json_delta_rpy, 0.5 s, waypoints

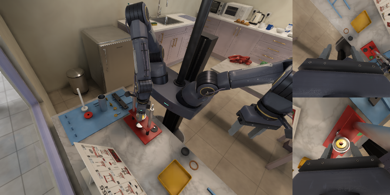R 358 19 138, 0 0 -100, -77 -64 0, 57. L 253 441 365, 0 0 -100, 65 -76 0, 63. Base. Camera 713 362 762, -53 -48 -70, -73 67 9

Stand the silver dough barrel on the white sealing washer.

{"right": {"position": {"x": 1.5, "y": 0.8, "z": 13.8}, "rotation": {"roll": 0.1, "pitch": 0.0, "yaw": 0.9}, "grip": 0.58}, "left": {"position": {"x": -0.5, "y": 0.1, "z": -0.3}, "rotation": {"roll": 0.3, "pitch": -0.1, "yaw": 0.0}}, "base": {"forward": 0.1, "left": 0.0, "turn_left": 0.0}}
